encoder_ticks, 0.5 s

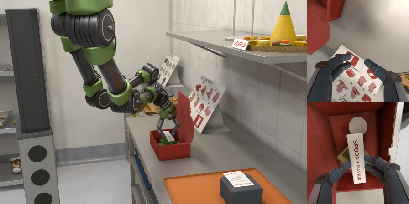R joints -48 32 57 -36 -69 -113, 531 194 944, -1 0 -100, -98 19 1, 29, tips 0 -24 145, 12 22 146, -12 22 146. L joints 20 14 96 -24 -85 -83, 615 420 1030, 52 -11 -84, -27 92 -29, 30, tips 0 24 145, 12 -23 147, -12 -23 146. Torso joints 773. Base. Camera -153 -1305 1571, 36 89 -27, 92 -38 -3
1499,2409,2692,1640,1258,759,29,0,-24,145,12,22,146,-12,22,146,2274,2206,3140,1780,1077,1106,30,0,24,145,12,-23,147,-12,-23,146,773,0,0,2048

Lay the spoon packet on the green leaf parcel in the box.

1498,2419,2631,1628,1298,793,14,0,-16,143,12,15,144,-12,16,145,2274,2206,3140,1780,1077,1106,30,0,24,145,12,-22,146,-12,-23,146,773,0,0,2048
